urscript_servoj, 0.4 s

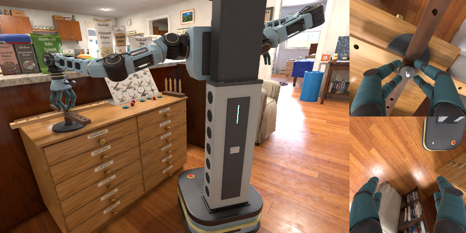R joints 34 119 -29 122 115 -85 -75, 322 -426 932, 0 0 -100, 0 100 0, 112, tips 19 -66 131, 19 66 131, -19 66 131, -19 -66 131. L joints -44 62 75 58 58 -101 -92, 125 764 794, 0 -1 -100, -86 51 0, 24, tips 19 20 131, 19 -20 131, -19 -20 131, -19 20 131. Torso joints 566. Base. Camera -847 417 1036, 92 -19 -34, -21 -98 -3
servoj([0.6019, 2.0793, -0.5105, 2.1331, 2.0018, -1.4776, -1.3014]) # right
rq_move(0) # right
set_thumb([0.019, -0.066, 0.131]) # right
set_index([0.019, 0.066, 0.131]) # right
set_middle([-0.019, 0.066, 0.131]) # right
set_ring([-0.019, -0.066, 0.131]) # right
servoj([-0.7726, 1.0739, 1.3174, 1.0058, 1.0125, -1.7646, -1.6021]) # left
rq_move(200) # left
set_thumb([0.019, 0.020, 0.131]) # left
set_index([0.019, -0.020, 0.131]) # left
set_middle([-0.019, -0.020, 0.131]) # left
set_ring([-0.019, 0.020, 0.131]) # left
set_torso([0.566])
set_base([0.000, 0.000, 0.0000])

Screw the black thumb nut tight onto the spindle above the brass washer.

servoj([0.6024, 2.0797, -0.5113, 2.1333, 2.0019, -1.4772, -1.3018]) # right
servoj([-0.6423, 1.0608, 1.3106, 1.0019, 0.8907, -1.8137, -0.6832]) # left
set_ring([-0.019, 0.021, 0.131]) # left
set_base([0.000, 0.000, -0.0004])
